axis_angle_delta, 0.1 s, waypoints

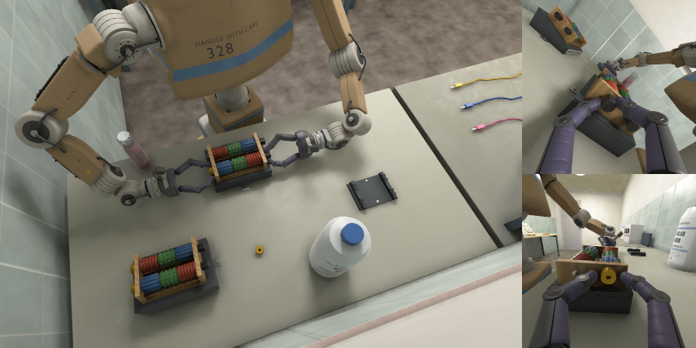R 273 -242 73, 27 96 0, 96 -27 3, 33, tips 0 -25 146, 0 25 147. L 324 -52 73, -26 -96 0, -66 18 73, 17, tips 0 16 146, 0 -17 147. Base. Camera 704 -331 882, -37 24 -90, 55 84 0

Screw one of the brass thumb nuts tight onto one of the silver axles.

right position: 0.0 0.1 0.0; rotation: -0.27 -0.96 0.00 26.9; gripper: 2.7; thumb: 0.0 0.5 0.0; index: 0.0 -0.6 0.0
left position: 0.0 0.0 0.0; rotation: 0.47 0.21 -0.86 0.3; gripper: 0.3; thumb: 0.0 -1.4 -0.6; index: 0.0 2.3 -1.0
base: 0.0 0.0 0.0
